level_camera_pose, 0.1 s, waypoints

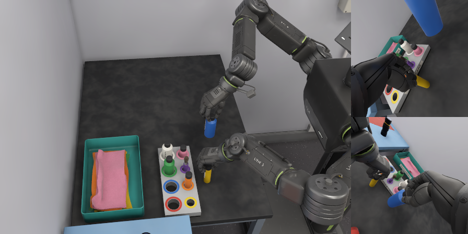R 149 889 835, 0 100 0, -91 0 -41, 15, tips 13 25 105, 19 53 106, 3 54 105, -11 47 102, -23 49 92. L 141 1016 720, 0 100 0, 93 0 -38, 16, tips 13 -24 104, 17 -53 105, 4 -53 106, -11 -47 102, -23 -49 92. Base. Camera 1107, 2 73 68, 100 -3 0
R537722459500600500409500459015t500500500i500500500m500500500r500500500l500500500 L535754430500600500593500462016t500500500i500500500m500500500r500500500l500500500 B500500500

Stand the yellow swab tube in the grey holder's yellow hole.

R537722459500600500409500459001t502518494i498489496m500493497 L536752430500600500593500462001t501483494i500510497m500505498 B499500500
